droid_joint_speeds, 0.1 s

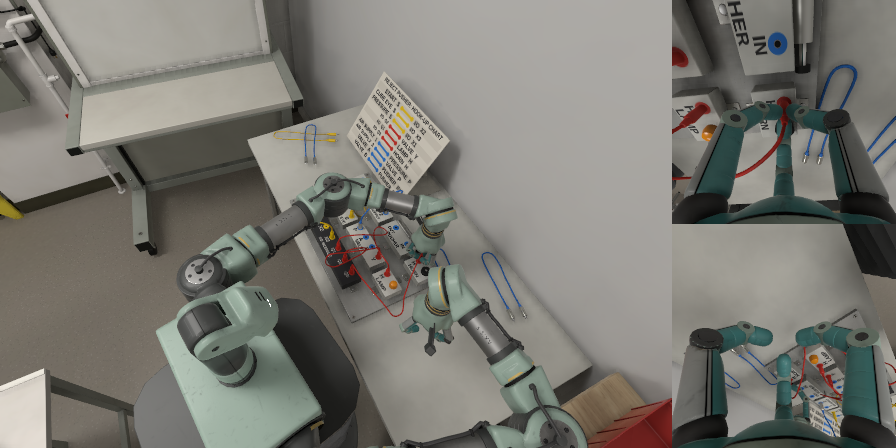R joints 96 30 -86 115 -121 115 127, 426 -100 160, 0 0 -100, -17 99 0, 29, tips 0 -22 132, 20 11 132, -19 11 132. L joints 89 13 -96 61 -121 102 31, 614 83 62, 1 1 -100, 97 25 1, 6, tips 0 11 145, 9 -5 144, -9 -5 144. Torso joints 326. Base. Camera 70 -219 1044, 33 46 -82, 81 -58 0

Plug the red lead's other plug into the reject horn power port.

[0.00, 0.00, 0.00, -0.01, 0.00, 0.00, -0.01, 0.80, 0.000, 0.000, 0.000, 0.000, 0.000, 0.000, 0.000, 0.000, 0.000, -0.03, 0.01, 0.00, 0.01, -0.01, -0.03, 0.01, 0.85, 0.000, 0.000, 0.000, 0.000, 0.000, 0.000, 0.000, 0.000, 0.000, 0.000, 0.000, 0.000, 0.00]
